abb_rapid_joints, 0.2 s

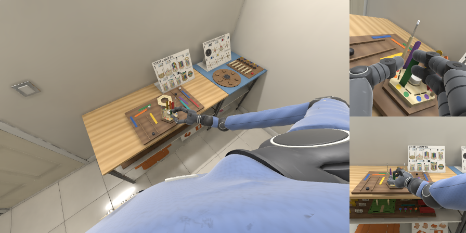R joints 31 68 -85 114 24 6 121, 634 -209 138, 66 72 -20, 74 -59 32, 13, tips 0 -18 176, 15 17 178, -15 17 178. Torso joints 862. Base. Head -20 55. Camera 122 -34 887, 54 -19 -82, -34 -94 0
MoveAbsJ [30.7,67.6,-85.1,114.3,23.6,6.2,120.5], vmax, fine, tool0;
g_MoveTo 13.2;
Set_thumb [0.0,-18.4,176.3];
Set_index [15.2,17.4,177.9];
Set_middle [-15.2,17.3,178.0];
Set_torso [862.3];
Set_base [0.0,0.0,0.0];
Set_head [-19.8,55.1];

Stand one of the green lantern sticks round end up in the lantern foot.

MoveAbsJ [40.5,70.1,-87.2,114.3,6.9,9.7,115.8], vmax, fine, tool0;
Set_thumb [0.0,-18.8,176.4];
Set_index [15.2,17.4,177.8];
Set_middle [-15.2,17.3,177.9];
Set_base [0.0,-0.2,0.0];
Set_head [-19.7,55.1];
